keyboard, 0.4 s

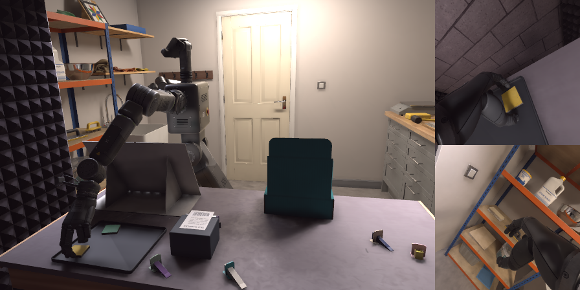R -547 210 1983, -42 91 -4, -90 -42 -10, 57, tips 15 10 124, 24 83 126, 7 83 125, -10 40 67, -21 39 59. L -432 491 794, 0 100 -1, 10 1 99, 64, tips 15 -7 124, 24 -86 125, 7 -87 125, -10 -40 66, -21 -39 59. Base. Camera 1414, -1 24 97, 100 4 0

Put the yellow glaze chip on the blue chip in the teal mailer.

L> f6 s1
